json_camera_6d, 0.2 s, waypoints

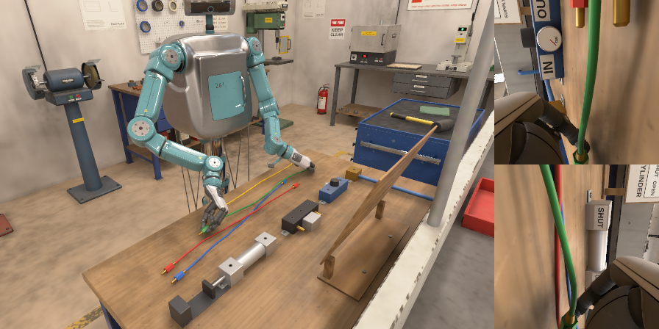R -135 211 1002, -48 85 -21, 73 25 -63, 4, tips 14 33 124, 16 59 126, 7 45 62. L 293 21 1399, 57 34 75, -71 -26 65, 2, tips 4 -36 122, 21 -60 126, 7 -45 63. Base. Camera 653, -2 -90 -44
{"right": {"position": [-0.135, 0.211, 1.002], "rotation": [0.484, 0.458, 0.746, 0.734, 0.252, -0.631], "gripper": 0.004, "thumb": [0.014, 0.033, 0.124], "index": [0.016, 0.059, 0.126], "middle": [0.007, 0.045, 0.062]}, "left": {"position": [0.293, 0.021, 1.399], "rotation": [-0.416, 0.905, -0.090, -0.711, -0.261, 0.653], "gripper": 0.002, "thumb": [0.004, -0.036, 0.122], "index": [0.021, -0.060, 0.126], "middle": [0.007, -0.045, 0.063]}, "base": [0.000, 0.000, 0.000]}

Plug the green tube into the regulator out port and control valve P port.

{"right": {"position": [-0.135, 0.211, 1.002], "rotation": [0.485, 0.458, 0.745, 0.733, 0.252, -0.631], "gripper": 0.000, "thumb": [0.015, 0.044, 0.121], "index": [0.018, 0.048, 0.123], "middle": [0.007, 0.045, 0.063]}, "left": {"position": [0.293, 0.021, 1.399], "rotation": [-0.416, 0.905, -0.090, -0.711, -0.261, 0.653], "gripper": 0.010, "thumb": [0.008, -0.028, 0.123], "index": [0.020, -0.068, 0.126], "middle": [0.007, -0.044, 0.066]}, "base": [0.000, 0.000, 0.000]}
